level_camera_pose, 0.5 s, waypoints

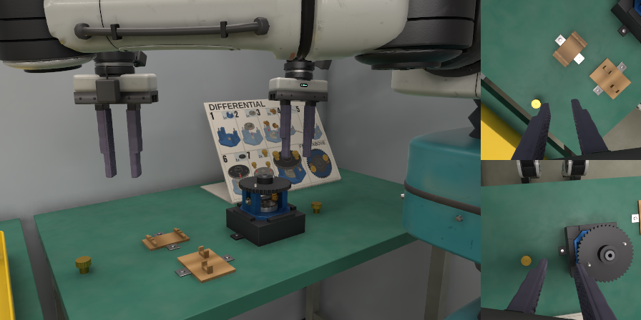R 128 183 861, -3 99 -14, -94 -7 -33, 44. L -209 168 652, 0 100 0, 100 0 -8, 34. Base. Camera 351, 0 23 97, 100 1 0
R532546465497599486406493467044 L448542413500600500600500492034 B500500500

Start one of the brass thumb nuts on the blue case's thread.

R544564474500600496438497422044
